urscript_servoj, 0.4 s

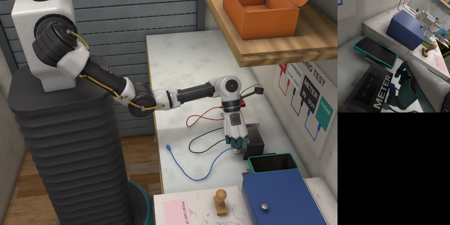R joints 38 0 57 -35 -94 100, 561 -337 60, 13 3 -99, -18 -98 -5, 15, tips 16 26 107, 17 70 107, 7 43 72, -10 41 63, -22 40 56. Torso joints 439. Base. Camera 136 -1095 907, 17 76 -63, 97 -24 -4
servoj([0.6602, 0.0054, 0.9968, -0.6046, -1.6426, 1.7448])
rq_move(214)
set_thumb([0.016, 0.026, 0.107])
set_index([0.017, 0.070, 0.107])
set_middle([0.007, 0.043, 0.072])
set_ring([-0.010, 0.041, 0.063])
set_little([-0.022, 0.040, 0.056])
set_torso([0.439])
set_base([0.000, 0.000, 0.0000])

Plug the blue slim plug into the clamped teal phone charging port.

servoj([0.4468, -0.0054, 1.4214, -0.5632, -1.6620, 1.3665])
rq_move(218)
set_thumb([0.017, 0.027, 0.106])
set_index([0.017, 0.067, 0.107])
set_middle([0.006, 0.043, 0.073])
set_ring([-0.010, 0.041, 0.065])
set_little([-0.021, 0.039, 0.059])
set_base([0.000, 0.000, -0.0001])
